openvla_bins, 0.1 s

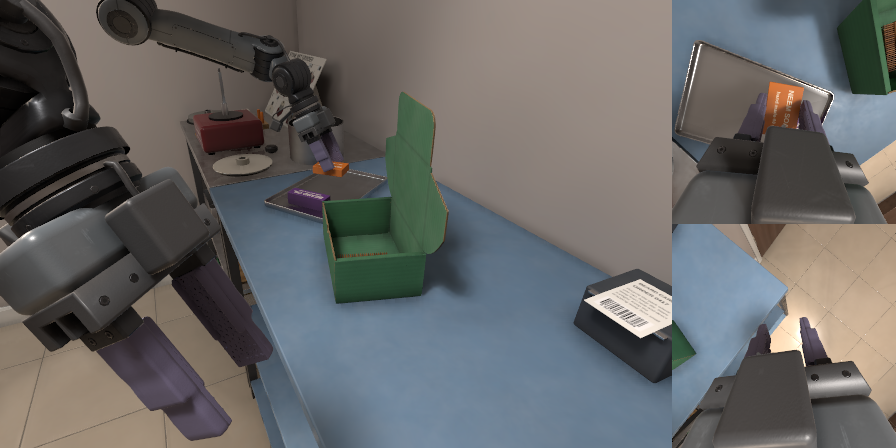R -67 93 234, 51 82 25, -28 44 -85, 44. L -9 -149 924, 43 86 28, -38 46 -80, 47. Base. Camera 425, -2 -88 -48

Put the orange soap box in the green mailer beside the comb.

128 128 128 128 128 128 119 133 131 109 128 119 122 121 128 128 128
